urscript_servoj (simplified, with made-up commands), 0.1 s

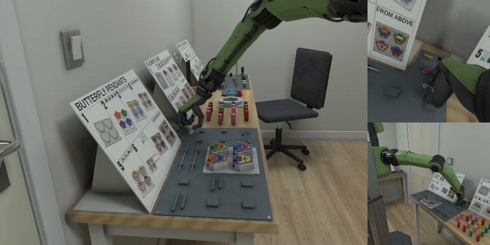R joints -58 89 66 16 124, 311 -646 10, 2 24 -97, 84 -53 -11, 6, tips 17 32 106, 18 63 108, 6 43 74, -10 40 66. Torso joints 689. Base. Camera 658 392 421, -28 -90 -32, -95 31 -6
servoj([-1.0121, 1.5538, 1.1587, 0.2876, 2.1664])
rq_move(239)
set_thumb([0.017, 0.032, 0.106])
set_index([0.018, 0.063, 0.108])
set_middle([0.006, 0.043, 0.074])
set_ring([-0.010, 0.040, 0.066])
set_torso([0.689])
set_base([0.000, 0.000, 0.0000])

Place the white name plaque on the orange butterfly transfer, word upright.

servoj([-1.0022, 1.5395, 1.1899, 0.2216, 2.1452])
set_thumb([0.017, 0.031, 0.106])
set_index([0.018, 0.062, 0.108])
set_middle([0.006, 0.044, 0.074])
set_base([0.000, 0.000, -0.0001])
